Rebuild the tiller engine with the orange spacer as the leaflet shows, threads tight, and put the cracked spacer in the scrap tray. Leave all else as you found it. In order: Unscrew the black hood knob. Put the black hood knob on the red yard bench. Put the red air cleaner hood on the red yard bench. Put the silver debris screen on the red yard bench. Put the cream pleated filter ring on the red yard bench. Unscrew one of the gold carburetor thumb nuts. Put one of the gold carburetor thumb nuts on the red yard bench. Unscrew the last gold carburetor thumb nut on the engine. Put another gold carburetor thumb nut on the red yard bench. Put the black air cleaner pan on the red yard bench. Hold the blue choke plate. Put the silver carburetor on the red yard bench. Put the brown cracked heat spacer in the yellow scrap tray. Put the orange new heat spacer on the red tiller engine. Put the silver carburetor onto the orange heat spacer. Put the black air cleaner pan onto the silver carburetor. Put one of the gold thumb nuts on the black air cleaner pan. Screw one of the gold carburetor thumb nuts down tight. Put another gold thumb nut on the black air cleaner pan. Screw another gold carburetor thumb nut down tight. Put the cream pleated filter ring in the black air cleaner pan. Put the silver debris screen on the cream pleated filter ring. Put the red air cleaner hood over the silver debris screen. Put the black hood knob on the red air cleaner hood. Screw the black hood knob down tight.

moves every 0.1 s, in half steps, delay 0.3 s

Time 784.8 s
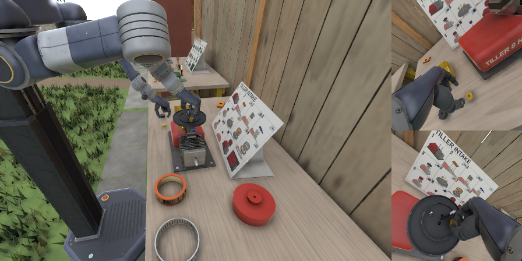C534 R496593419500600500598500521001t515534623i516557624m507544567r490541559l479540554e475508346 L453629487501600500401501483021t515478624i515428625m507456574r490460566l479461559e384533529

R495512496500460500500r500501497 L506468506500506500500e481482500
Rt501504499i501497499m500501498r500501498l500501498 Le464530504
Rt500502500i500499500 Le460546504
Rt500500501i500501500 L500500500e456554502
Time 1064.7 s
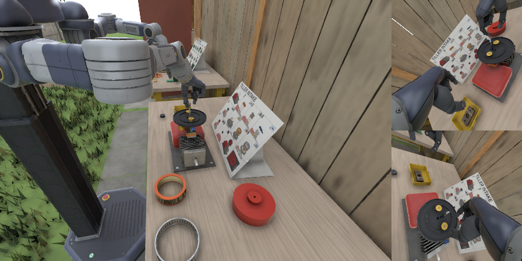C534 R496579419499600500559501581018t515523624i515570625m506543574r490540566l479539559e470518320 L473569485501600500404501528030t515484625i515422625m507456574r490460566l479461560e379512530

R497530499 L489498524
R499518498 L491498513
R500508496 L494498506
R500504496
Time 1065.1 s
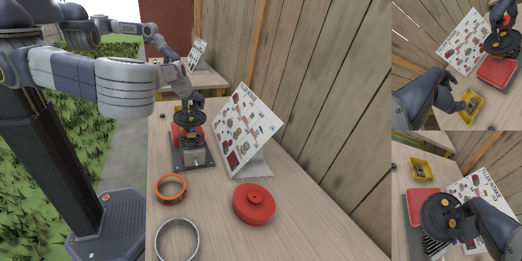C534 R496592419499600500559501581018t515523624i515570625m506543574r490540566l479539559e470525321 L469569497500600500403500523030t515484625i515422625m507456574r490460566l479461560e370513529

L499498498500498500500
hold
hold
hold
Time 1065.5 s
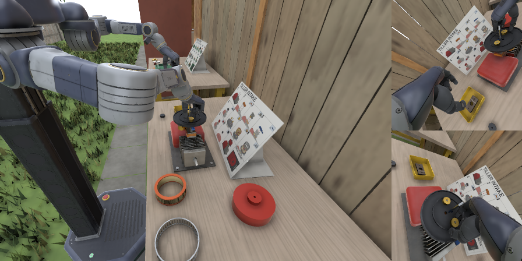C534 R496595419500600500559500581018t515523624i515570625m506543574r490540566l479539559e470527321 L468569499500600500403500523030t515484625i515422625m507456574r490460566l479461560e368514529

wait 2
R500498496
L500500496
hold
L499498498
hold
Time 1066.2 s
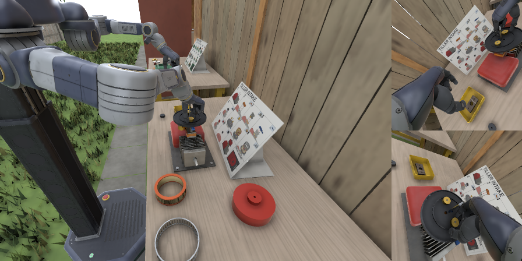C534 R496595419499600500559500581018t515523624i515570625m506543574r490540566l479539559e470527321 L468569499500600500403500522030t515484625i515422625m507456574r490460566l479461560e369514529

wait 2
Rt500504500i500495500
R497500499
Rt500504500i500495500
Rt500503500i500496500
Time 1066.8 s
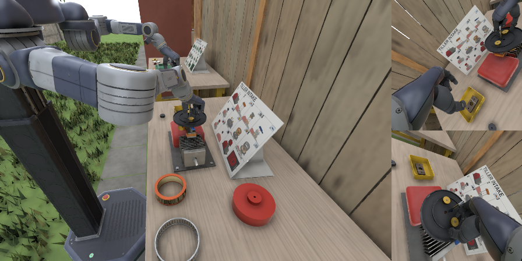C534 R496595419500600500559500581018t515523624i515570625m506543574r490540566l479539559e470527321 L469569499500600500403500522030t515484625i515422625m507456574r490460566l479461560e369514529

Rt500503500
Rt500500501i500499500
Rt500505499i501492498m500500499l500500499
Rt501513496i502485495m500500497r500500497l500500498
Rt502517494i503481493l500500497
Ri503482494m500500497r500500497
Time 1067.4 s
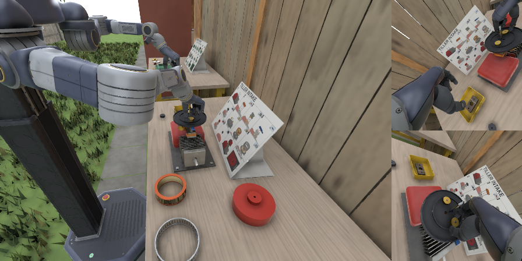C534 R496595419500600500559500581010t515529624i515564625m506543574r490540565l479539559e470527321 L469569499500600500403500522030t515484625i515422625m507456574r490460566l479461560e369514529

R498498497502502499500t501520494i503481494m500500497r500500497l501501497
R496498498502506499500m500500497r500500497
R496498498500514500500m500500497r500500497l500501498
R498498497499524498500t502517495i503482494m500500497r500500497l500500498
R498498497499540498500t503515496i503484495m500500497l500500498e506510517
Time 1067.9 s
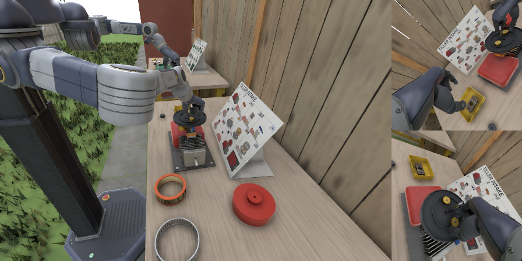C534 R496595419500600500560500580009t515529624i515563625m507543570r491540561l479540555e470528321 L469569499500600500403500522030t515484625i515422625m507456574r490460566l479461560e369514529

R498498497500556500500t504513497i502486496m500500497r499501498l500501498
R498498497502566499500t506511497i501488496m500500497e513520542
R498498497502570499500t510510498i501490497m500501498r500501499l500501499
R496498498500570500500t512508498i500491497r500502499l500501499
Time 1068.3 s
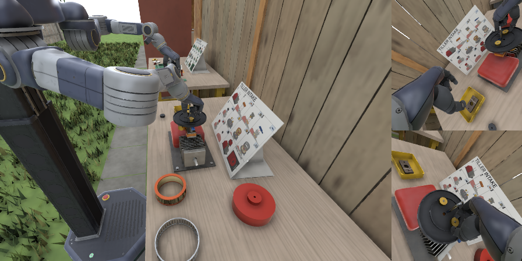C534 R496595419500600499577500564009t511529624i516563626m507544566r491540558l479540553e471529323 L469569499500600500403500522030t515484625i515422625m507456574r490460566l479461560e369514529

R496498498498570501500t505501501i499499500m499500511r500500509l501498508e514518570
R496500498498570501500t505501501
R496500500500570500500t505502501e507516574
R497500499499568498500t504503500r500500502l500500502
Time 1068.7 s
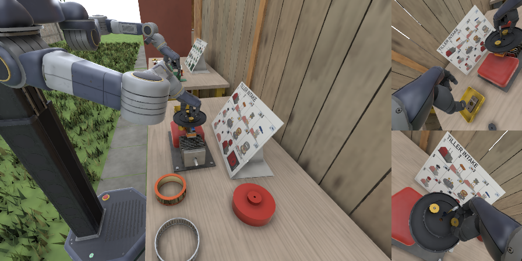C534 R496595419500600500598500518009t512530624i515564626m507544564r490541557l478542552e473535333 L469569499500600500403500522030t515484625i515422625m507456574r490460566l479461560e369514529

R499500498499564498500i500497499
R499500498498542501500i500496499
R498500497498516501500t501504499
Ri500496499
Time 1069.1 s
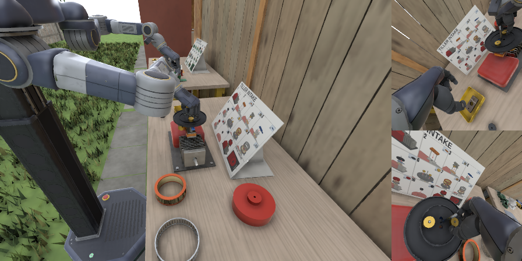C534 R496595419501600501594500466010t516529625i515565626m506544574r490540566l479539560e475538348 L469569499500600500403500522030t515484625i515422625m507456574r490460566l479461560e369514529

Rt500505499i500495499
R498498497500500500500
hold
Rt500506499
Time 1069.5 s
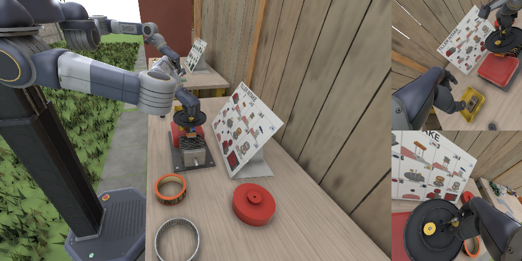C534 R496595419500600500589500454010t516529625i515565626m506544574r490540566l479539560e475540354 L469569499500600500403500522030t515484625i515422625m507456574r490460566l479461560e369514529

Rt500506498i501494498
hold
Rt499506498i500493499
R498498494500506500500t499507498i500493499
R497500492500510500500
Rt499508498i501493498
hold
Rt499509498
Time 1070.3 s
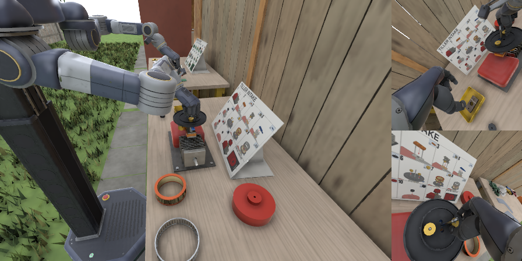C534 R496595419500600500588500453010t516529625i515564626m506544574r490540566l479539560e475540354 L469569499500600500403500522030t515484625i515422625m507456574r490460566l479461560e369514529

Ri500493498
R498498497500500500500t499510498
hold
Rt499511497
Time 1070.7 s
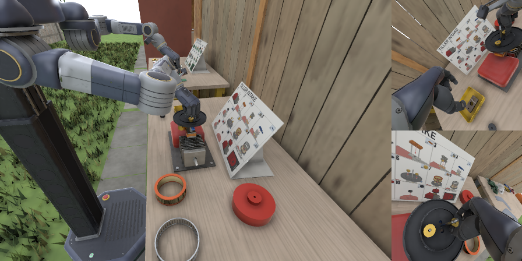C534 R496595419501600500587500450010t515528625i516564626m506544575r490540566l479539560e475541354 L469569499500600500403500522030t515484625i515422625m507456574r490460566l479461560e369514529

Ri500492498
Rt499508497i500495498
R497500495500498500500t499504497i500499498
R496500493500492500500t499503498i500500498
R497498492501462502500t500502498i500501498
R498498494501430502500t499501499i499501499e503478431
R500498496500412500500i499502500
R498498497500404500500t500499500i500504501e491478408
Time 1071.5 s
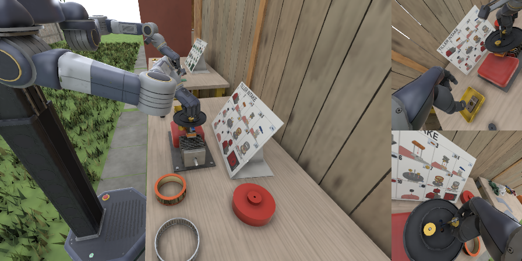C534 R496595419500600500590500456011t515529623i515565624m506544575r490540566l479539560e475541354 L469569499500600500403500522030t515484625i515422625m507456574r490460566l479461560e369514529

R499498498502402499500t501502501i501500501m500500499r500500499l500500499e485474410
R499498498502402499500t501507499i501494499m500500497r500500497l500500497
R497498499502404499500t501512497i501488497e482464431
R496498498503408501500t501515496i502485496m500500497r500500497l501500497e491426456
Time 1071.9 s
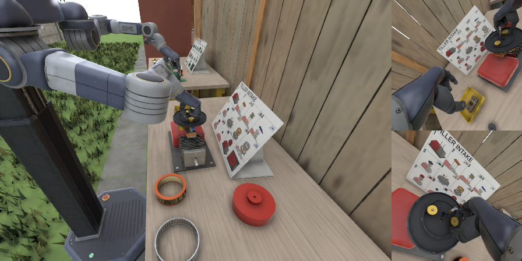C534 R496595419499600499598501521012t515528623i515568624m506544575r490540566l479539560e474536337 L469569499500600500403500522030t515484625i515422625m507456574r490460566l479461560e369514529

R499496498503440501500m500500497r500500497e499426484
R500496500504482500500t499513496i503483495m500500497r500500497l501501498
R497498499502510499500t496514496m500500497r500500497l500500498
R497498499500526500500t496515495m500500497l500500498
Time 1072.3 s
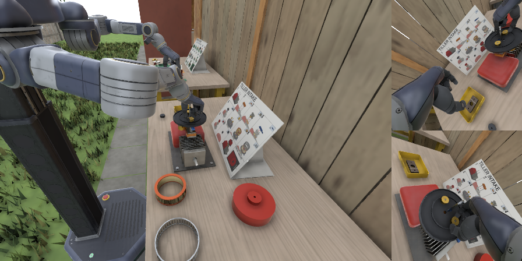C534 R496595418500600499564501577007t519533623i515566624m506544571r490540562l479539556e471526323 L469569499500600500403500522030t515484625i515422625m507456574r490460566l479461560e369514529

R497498499500544500500t496515495i503483495m500500497r500501497l500500498
R497498499502558499500e511522531
R499498498502566499500m500500497l500501498
R499498498500568500500e516516554
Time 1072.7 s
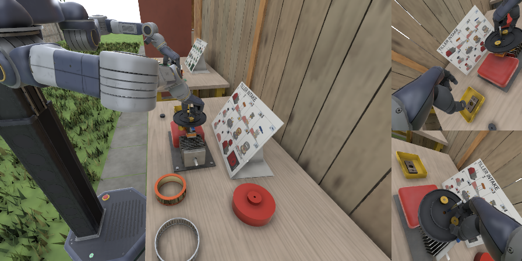C534 R496595419500600500572501569007t517532623i516565624m506544567r490540559l479540554e471523323 L469569499500600500403500522030t515484625i515422625m507456574r490460566l479461560e369514529

R501498497499570498500t503515495m500501498r499501499l500501499
R501498497499570498500e515504571
R500498496498570501500t508516495i500485495r500501499l500501499
R500498493498570501500t511517495r500501499e507508569
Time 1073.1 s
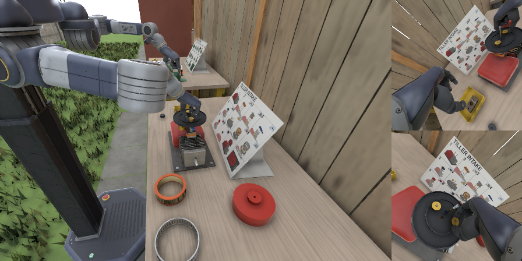C534 R496595419500600501596500527007t510532623i517564625m506544564r490541557l479541552e474528332 L469569499500600500403500522030t515484625i515422625m507456574r490460566l479461560e369514529

R497498492500568500500
R497498492499564498500t513517495
R497498499500544500500
R499498503498520501500
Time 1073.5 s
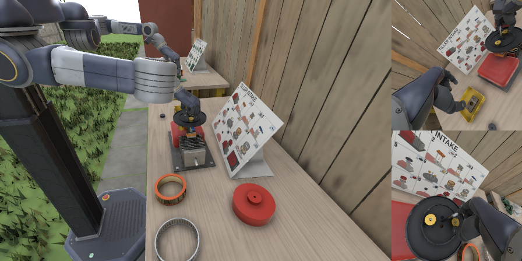C534 R496595419500600500597500474007t508532623i516563624m506545563r490542556l478542551e476530347 L469569499500600500403500522030t515484625i515422625m507456574r490460566l479461560e369514529

Rt512517495i501488496
hold
R499500498500500500500
hold
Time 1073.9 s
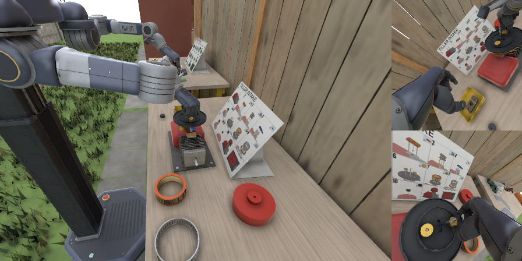C534 R496595418500600499586500449006t510533623i516562624m506545563r490543556l478542551e476533355 L469569499500600500403500522030t515484625i515422625m507456574r490460566l479461560e369514529

hold
Rt509515495
hold
R504498507502496499500t505508498i501495499
R506498510504492500500t499500500i500500501
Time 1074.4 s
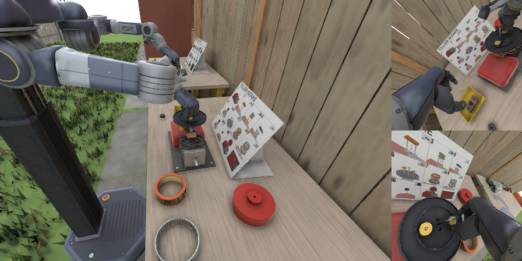C534 R495595417500600498586499449004t513534623i516561624m506545563r490543556l478542551e476534355 L468569499500600500403500522030t515484625i515422625m507456574r490460566l479461560e369514529

R505498511504472500500t500499500i500501500
R503498508503438501500t502498500i500502499e503482448
R500498504503414501500t504498500i501501499e500474422
R498498504503404501500
R495498503502402499500e488474410
